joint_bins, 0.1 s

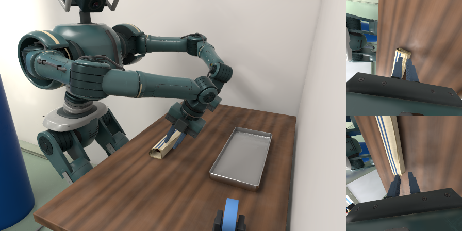R joints 91 22 -103 75 -65 97 -43, 443 -116 66, -47 -3 -88, 88 7 -47, 22. L joints 91 24 -102 80 -64 96 -35, 426 107 69, -48 0 -88, 88 2 -48, 12. Torso joints 333. Base. Camera 757 -745 460, -41 82 -39, 90 44 0

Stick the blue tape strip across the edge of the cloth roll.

134 129 130 134 117 125 111 73 137 144 130 156 122 123 139 52 128 128 128 128
